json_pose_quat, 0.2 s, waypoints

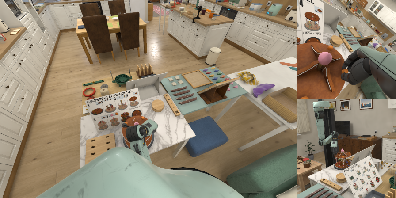R 270 332 189, 0 0 -100, 97 26 0, 12, tips 20 40 149, 31 70 150, 7 73 150, -14 52 67. Base. Head 54 50. Camera 76 62 939, 38 52 -77, 81 -59 0
{"arm": {"position": [0.270, 0.332, 0.189], "rotation": [0.002, 0.609, 0.793, 0.000], "gripper": 0.012, "thumb": [0.020, 0.040, 0.149], "index": [0.031, 0.070, 0.150], "middle": [0.007, 0.073, 0.150], "ring": [-0.014, 0.052, 0.067]}, "base": [0.000, 0.000, 0.000], "head": [0.938, 0.873]}

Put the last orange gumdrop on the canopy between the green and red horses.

{"arm": {"position": [0.269, 0.331, 0.185], "rotation": [0.001, 0.609, 0.793, 0.000], "gripper": 0.000, "thumb": [0.019, 0.049, 0.146], "index": [0.030, 0.067, 0.149], "middle": [0.007, 0.068, 0.148]}}
